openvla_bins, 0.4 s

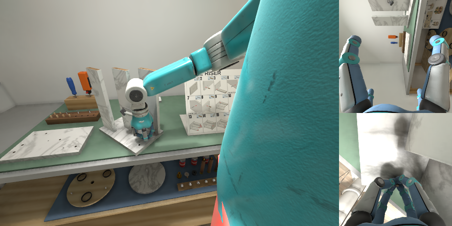R -104 103 541, 2 82 57, 95 -20 26, 0, tips 0 -4 120, 7 0 122, 0 10 123, -5 0 121. L -328 236 166, -23 -51 83, 68 52 51, 126, tips 0 86 115, 86 0 115, 0 -86 115, -86 0 115. Base. Head -59 30. Camera 400, 0 -87 -50

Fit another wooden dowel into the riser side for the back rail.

128 123 125 128 128 128 0 128 124 136 132 128 142 127 132 142 124 128 141 128 128 128 128 128 128 255 128 128 128 128 128 128 128 128 128 128 128 128 128 128 128 128 128
